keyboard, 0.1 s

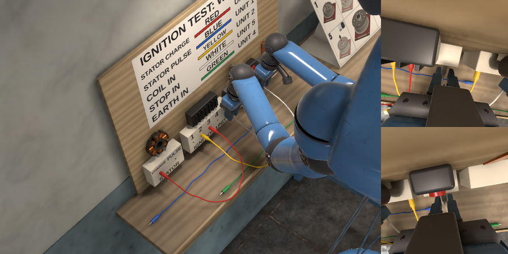R 71 1448 1421, -20 96 19, 68 0 73, 18. L -43 1448 1295, -20 96 18, 68 0 74, 18. Base. Camera 2397, -9 75 65, 99 12 0

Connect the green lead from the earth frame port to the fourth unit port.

R> d5 r10 s3 e1 L> d2 r10 s6 q1
